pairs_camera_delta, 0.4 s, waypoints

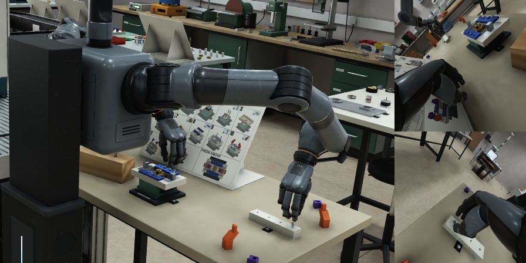R 264 220 1631, -9 95 29, -54 20 -81, 19, tips 17 29 123, 25 64 125, 6 64 124, -13 40 67. L -94 94 2022, -7 95 30, -66 -27 70, 19, tips 17 -29 123, 25 -64 125, 6 -64 125, -13 -41 67. Base. Camera 734, 8 -95 -29

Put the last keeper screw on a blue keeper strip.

R: position x=-2 y=+23 z=+7 grip=+1 thumb thumb_x=+0 thumb_y=+0 thumb_z=+0 index index_x=+0 index_y=+0 index_z=+0 middle middle_x=+0 middle_y=+1 middle_z=+0 ring ring_x=+0 ring_y=+0 ring_z=-1 | L: position x=+0 y=+0 z=+0 grip=+1 thumb thumb_x=+0 thumb_y=+0 thumb_z=+0 index index_x=+0 index_y=-1 index_z=+0 middle middle_x=+0 middle_y=+0 middle_z=+0 ring ring_x=+0 ring_y=+0 ring_z=+0 | base forward=+0 left=+0 turn_left=+0.0
